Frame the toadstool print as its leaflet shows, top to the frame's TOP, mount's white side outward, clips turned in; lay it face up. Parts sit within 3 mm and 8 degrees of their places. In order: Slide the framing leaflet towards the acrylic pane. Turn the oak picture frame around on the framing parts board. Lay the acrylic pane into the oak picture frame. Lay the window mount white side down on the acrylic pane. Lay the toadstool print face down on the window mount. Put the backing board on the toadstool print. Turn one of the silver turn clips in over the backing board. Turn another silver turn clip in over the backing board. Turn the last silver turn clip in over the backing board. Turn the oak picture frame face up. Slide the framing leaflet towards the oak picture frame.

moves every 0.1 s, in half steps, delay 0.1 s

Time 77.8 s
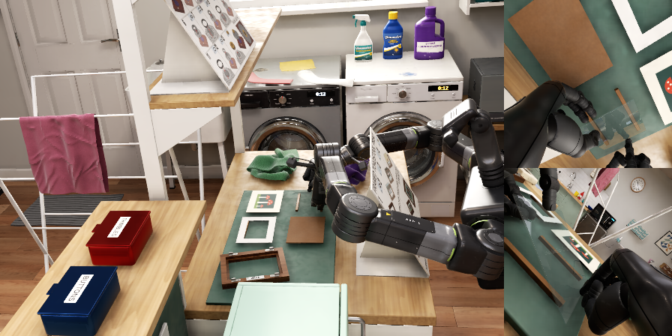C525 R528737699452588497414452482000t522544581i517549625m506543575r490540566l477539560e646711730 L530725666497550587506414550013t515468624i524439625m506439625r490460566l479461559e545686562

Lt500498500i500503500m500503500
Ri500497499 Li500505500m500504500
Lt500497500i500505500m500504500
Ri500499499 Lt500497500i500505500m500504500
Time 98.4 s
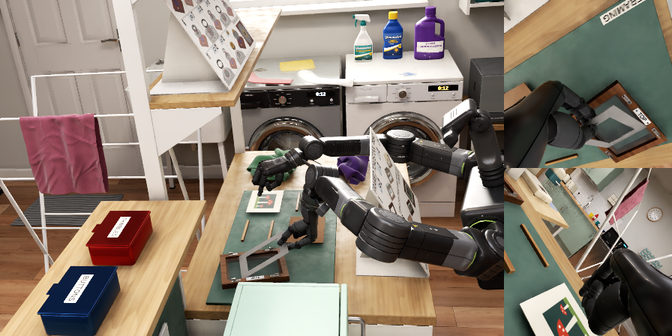C525 R485725677448586498422452461000t522544581i518548625m506543575r490540566l477539560e605705702 L501722593413549501451413492000t515460624i523447626m506447625r490457556l478458551e555674521

L509514500t500499500i500501500m500501500
L504510500496502486500t500500499i500500499m500500499
L497508501492504464500t500503499i500497499m500497499
L494516503493506453500t500510499i501486500m500490499r500501504l500501503
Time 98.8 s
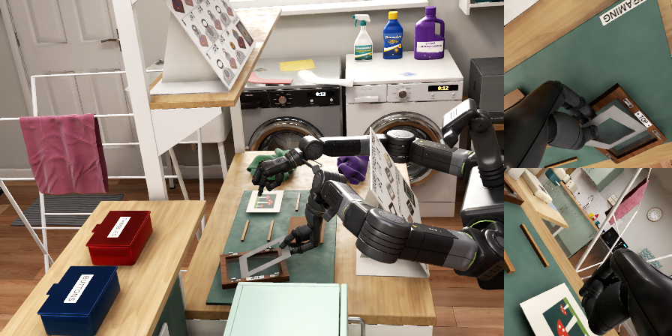C525 R485725677448586498422452461000t522544581i518548625m506543575r490540566l477539560e605705702 L502725592412548501452412494000t515461624i524447626m506446625r490457556l478458551e554674522

L496526503496504452500t500512500i500488499m500490500
L497530501497502460500t500506501i500493500m500494501r500502507l501502506e480516537
L497526501496502469500l500501503
L499520502498502478500i500502501r499500503
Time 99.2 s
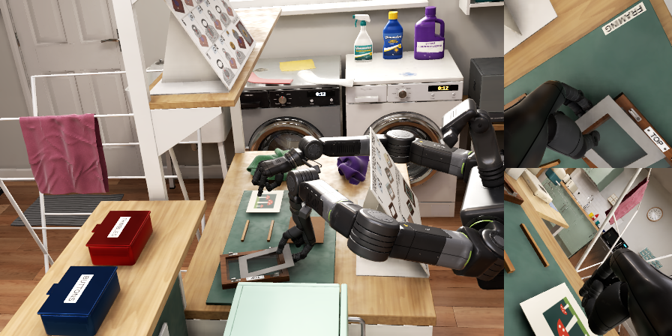C525 R485726677449586498422452461000t522544581i518548625m506543575r490540566l477539560e605705702 L501731593432574500426432499020t515471624i524435625m506436625r490458560l478460554e551677528

L505514503500498487500i500501500r500501503l500501504
L531502505501490489500r500500502l501501503
L556496510499482488500r500500502
L554492509500486484500r500500501l501500501
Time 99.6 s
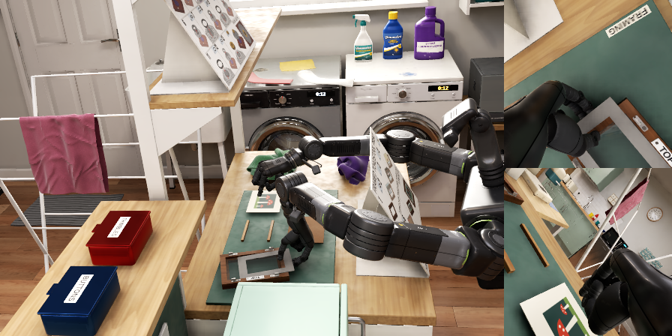C525 R485726677449586498422452461000t522544581i518548625m506543575r490540566l477539560e605705702 L505735594444583498418443496018t515470624i524436625m506437625r490460565l478461559e549679531

L536494505500494482500
L521500502503498481500
L515502501503500481500
hold
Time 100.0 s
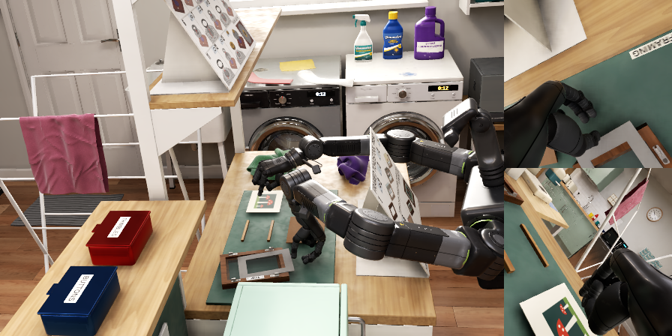C525 R485725677448586498422452461000t522544581i518548625m506543575r490540566l477539560e605705702 L512734595453588496412453492019t515470624i524436625m506437625r490460566l479461559e549679532

hold
hold
L502498501
hold
L500500500
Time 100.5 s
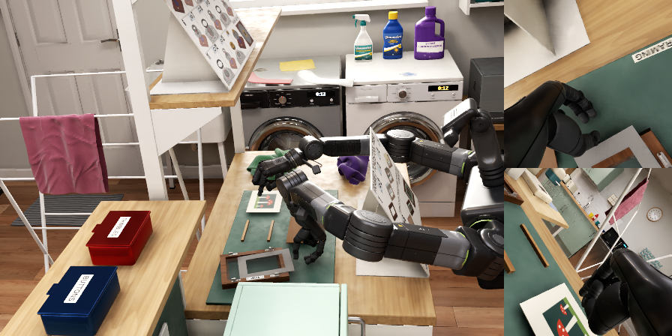C525 R485725677448586498422452461000t522544581i518548625m506543575r490540566l477539560e605705702 L513735595457590497410457492019t515470624i524436625m506437625r490460566l479461559e548680532

L496500498
L488500496
L480498496
L477498497
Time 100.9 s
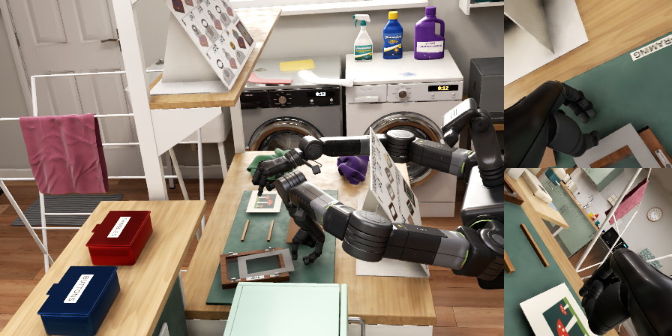C525 R485725677448586498422452461000t522544581i518548625m506543575r490540566l477539560e605705702 L511735594457590497410457492018t515470624i524436625m506437625r490460566l479461559e548681533

L476498498
L480498499500500500500
hold
hold
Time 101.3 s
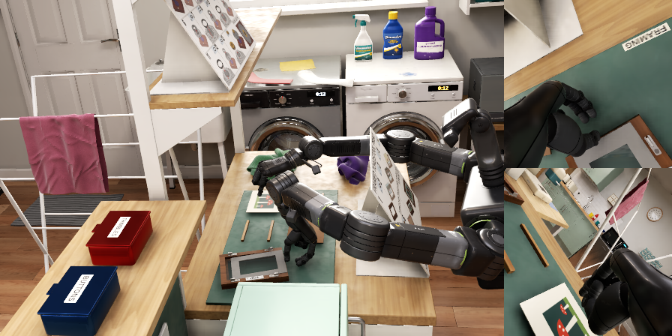C525 R485725677448586498422452461000t522544581i518548625m506543575r490540566l477539560e605705702 L506735594458591497410458492018t515470624i524436625m506437625r490460566l479461559e547682535

Lt500501500
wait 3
L500496500
hold
L500498500
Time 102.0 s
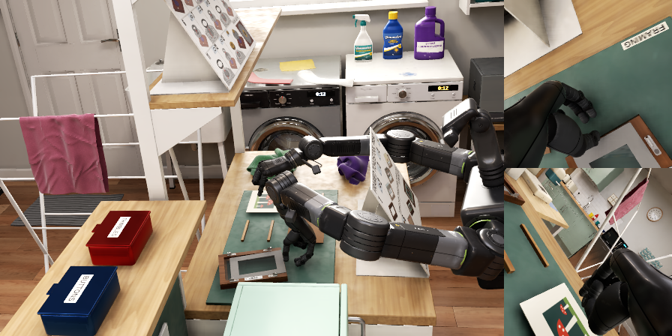C525 R485725677448586498422452461000t522544581i518548625m506543575r490540566l477539560e605705702 L505735594458591496410457492018t515470624i524436625m506437625r490460566l479461559e547682535

hold
hold
hold
L506496501
L506494501
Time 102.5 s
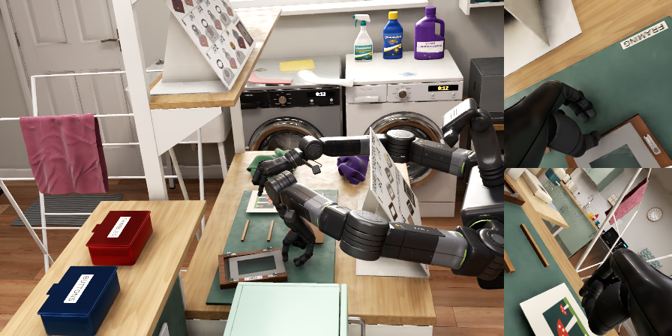C525 R485725677448586498422452461000t522544581i518548625m506543575r490540566l477539560e605705702 L506735594458591496410457492019t515470624i524436625m506437625r490460566l479461559e547682535

L500494500
L494496499
L496498500
hold
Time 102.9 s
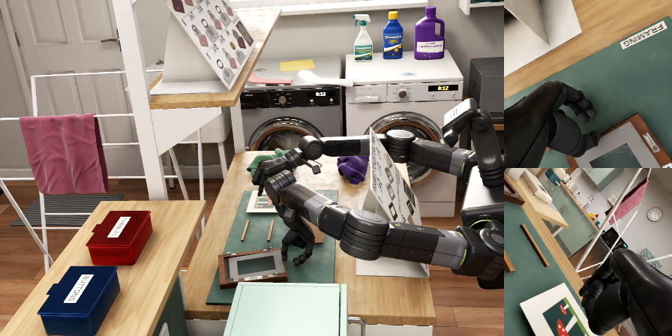C525 R485725677448586498422452461000t522544581i518548625m506543575r490540566l477539560e605705702 L505735594458591496410458491019t515470624i524436625m506437625r490460566l479461559e547682535

hold
L500500500
L496502500
L491502500
L488502501
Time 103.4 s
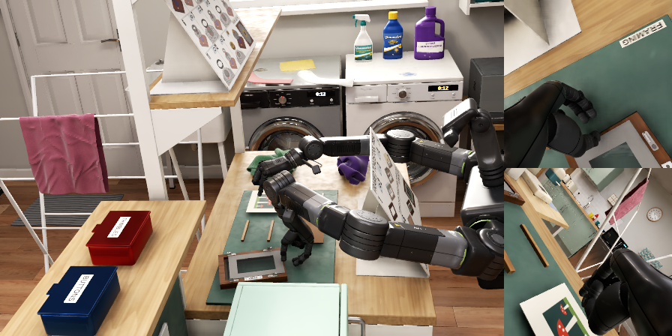C525 R485725677448586498422452461000t522544581i518548625m506543575r490540566l477539560e605705702 L504735594458590497410457492019t515471624i524436625m506437625r490460566l479461559e547682536

L487502500
L489500499t500499500
L496496498
L501488498
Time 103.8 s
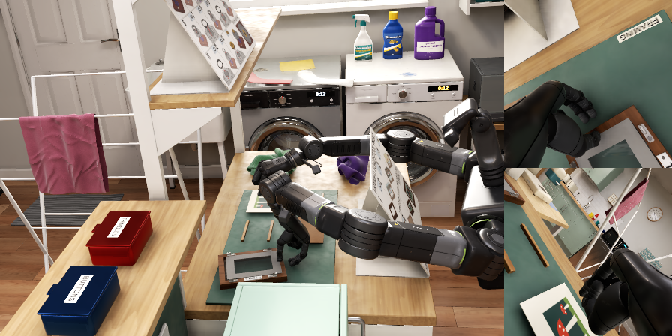C525 R485725677448586498422452461000t522544581i518548625m506543575r490540566l477539560e605705702 L501735594457590497410457492019t515471624i524436625m506437625r490460566l479461559e546683538

R504494505499502502500 L503478499
R506494510498504499500 L503470504503498499500m500499500
R509494521498506499500 L496460520512488495500t500501500
R510494528498506499500 L485454537523478487500t500502500i500499500m500498500
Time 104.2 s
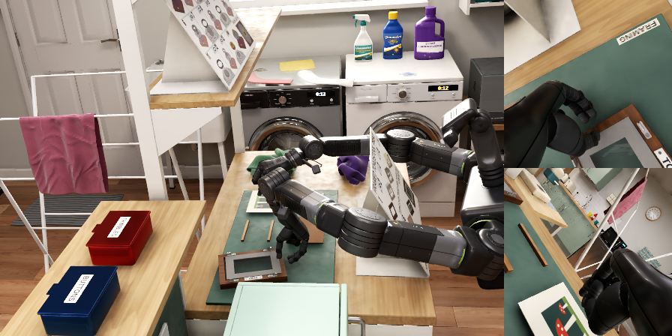C525 R485725679449586498421452463000t522544581i518548625m506543575r490540566l477539560e605705703 L501731594458591497410458490018t515470624i524436625m506436625r490460566l479461559e547681539

R512496533498508499500 L473456558536466483500m500499500
R512496533499508497500 L466462572545458479500t500502500i500498500m500498500
R512494533499508497500 L463464578552454475500m500499500
R511494535499508497500 L462466579554452475500t500502500i500498500m500498500
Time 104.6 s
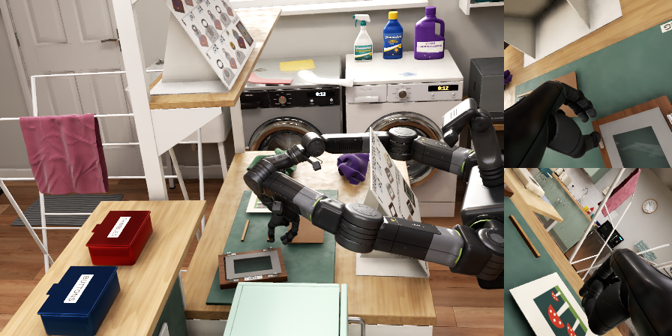C525 R487725686450586500418452467000t522544581i518548625m506543575r490540566l477539560e608704706 L495722608470595514412479457022t515472624i524435625m506434625r490460566l479461559e545685549

R512498533499508497500 L466470581553452476500m500499500
R512498533498508499500 L471474584553450478500m500499500
R513500534498510499500 L477480585553450478500
R513504532499510497500 L482486588553452476500t500501500i500499500m500499500
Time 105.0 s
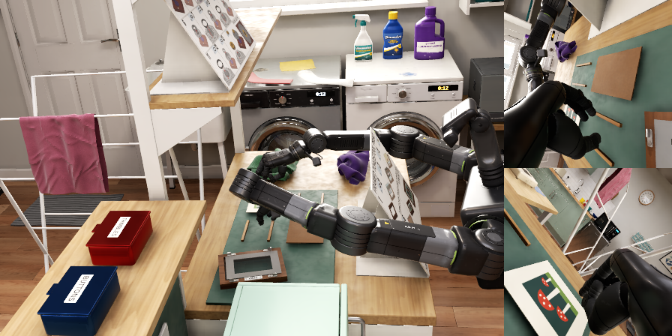C525 R489725693451587502416453473000t522544581i518548625m506543575r490540566l477539560e610704708 L488717626478589539433515428025t515473624i524433625m506433625r490460566l479461559e543692551

R513504532499508497500 L488492591556452476500e490546468
R510506532499508497500e506500506 L491498593555452477500m500499500
R511510531498508499500e503500506 L498506589551454477500
R509514525498506499500 L502510585547458480500
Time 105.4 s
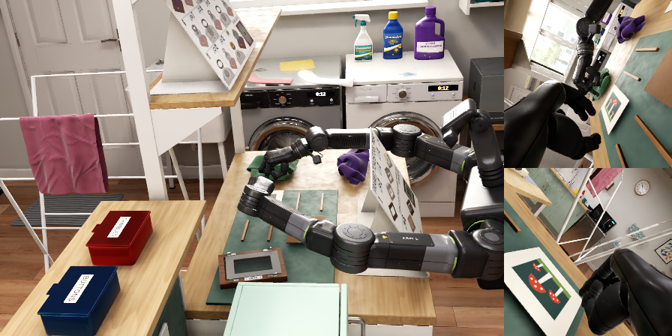C525 R491726699453588504414455478000t522544581i518548625m506543575r490540566l477539560e612704710 L485715644476576560461549422027t515474624i524433625m506432625r490460566l479461559e541699546

R508524518498504499500 L503522570538466484500
R507528513499504497500 L504532556528474490500
R504522505 L505532537516486495500
R503510499 L505524521507494499500
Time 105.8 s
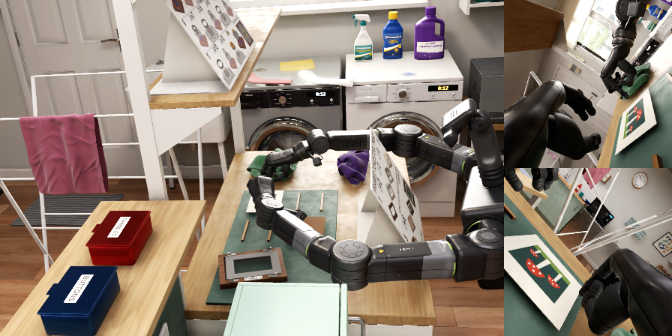C525 R492731704454589505412455482000t522544581i518548625m506543575r490540566l477539560e613705711 L485719660468562572487572432027t515474624i524432625m506432625r490460566l479461559e540711546

R504502497 L505510507
hold
L503498499500500500500
hold
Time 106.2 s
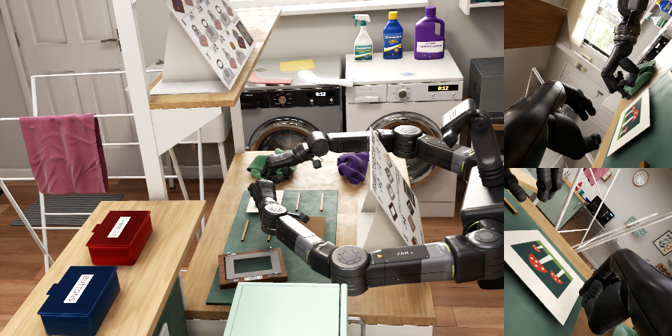C525 R492733704454589505412456482000t522544581i518548625m506543575r490540566l477539560e613706712 L485722662466560573490575434027t515474624i524432625m506432625r490460566l479461559e540715547

hold
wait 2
R502498496
hold
R502498496
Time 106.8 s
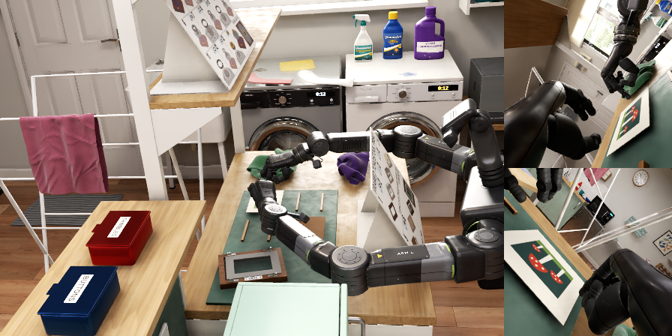C525 R492733704454589505412456482000t522544581i518548625m506543575r490540566l477539560e613706711 L485723663467560573490574434027t515474624i524432625m506432625r490460566l479461559e540715548

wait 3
Lt505499500i500495501m500499500
Lt528487498i502477500m500488503r500501505l500500501
Lt547467486i503450492m500465504r498491535l499500514
Lt547449469i502440480m499435491r493449554l492478540
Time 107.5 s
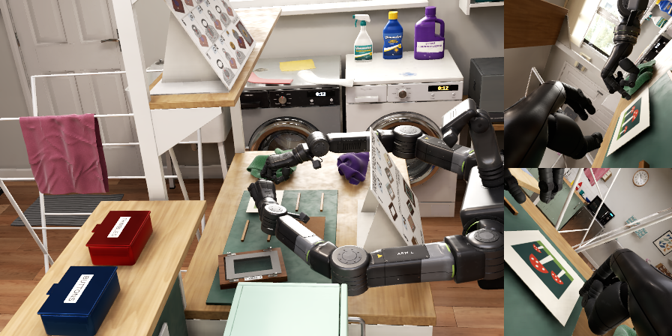C525 R492733704454589505412456482000t522544581i518548625m506543575r490540566l477539560e613706711 L485723663467560573490574434030t523472625i524426626m506429626r490460567l479461560e540715548

Lt522440457i501452477m498434479r492406533l483437538
Lt493449461i500472479r494405497l480422514
Lt486469475i500487488l484439488
Lt494490491i499498498m499496497
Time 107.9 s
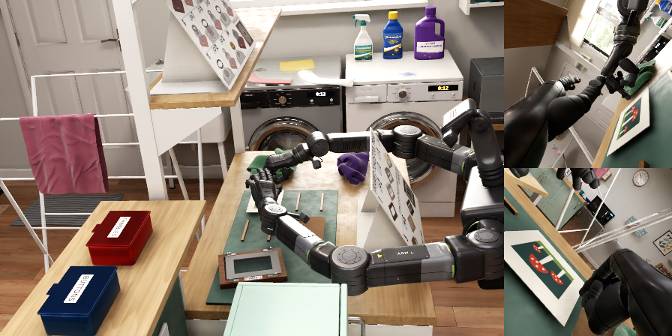C525 R492733704454589505412456482000t522544581i518548625m506543575r490540566l477539560e613706711 L485723663467560573490574434034t567409584i527363604m505357612r482377614l464407604e540715548

Lt499505503i493522518m499522513r500504503l498494495
Lt496521512i490555530m499569514r502543521l503519512
Lt484535513i492580523m501597482r506588505l513561510
Lt471545504i497570508m503577454r507590467l518575484
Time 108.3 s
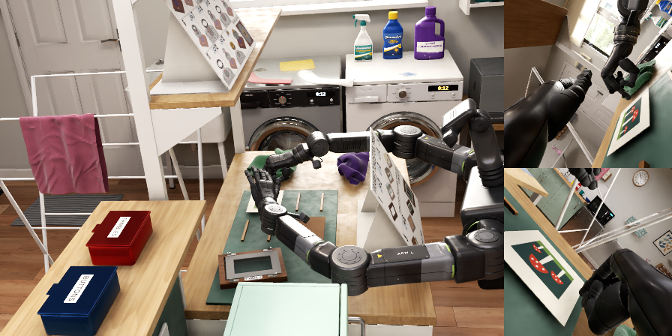C525 R492733704454589505412456482000t522544581i518548625m506543575r490540566l477539560e613706711 L485723663467560573490574434000t555409584i518392623m503399626r483383616l459392597e540715548

Lt470539495i500540498m502536453r505558450l515557459
Lt478526494i500511498
Lt490511497i500502499m500501493r501503488l504503481
Lt494503495i500501500r500500494
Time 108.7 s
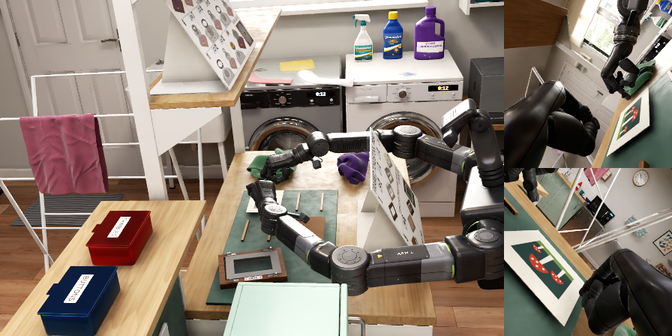C525 R492733704454589505412456482000t522544581i518548625m506543575r490540566l477539560e613706711 L485723663467560573490574434000t529451585i517451625m506456576r490460572l477461566e540715548

L503498490501496498500t497502497l500500498
L503498477502486496500t498502498l500500499
L504500450502472492500
L504502420502454488500
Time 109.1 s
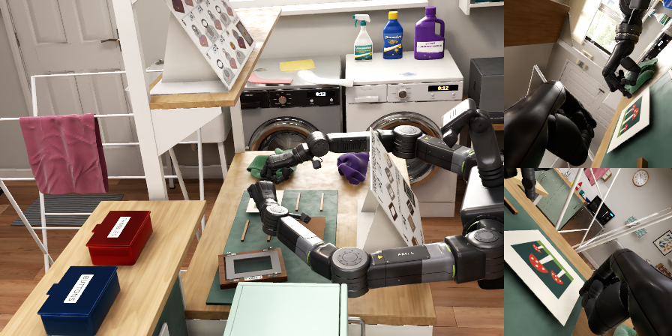C525 R492733704454589505412456482000t522544581i518548625m506543575r490540566l477539560e613706711 L485723659463560571496575434000t521456580i517452625m506456575r490460567l478461560e541713541

L500502398503442481500
L494504388504434480500
L486504386502432479500
L481506388502432479500
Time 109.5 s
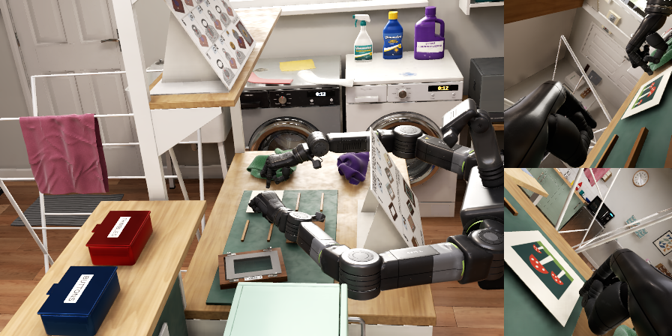C525 R492733704454589505412456482000t522544581i518548625m506543575r490540566l477539560e613706711 L483724638445564553533575443000t521456580i517452625m506456575r490460567l478461560e546698524

L475504389501432480500e518458475
L474502388500432479500
L473496390502430479500
L471498389502430479500e504482502
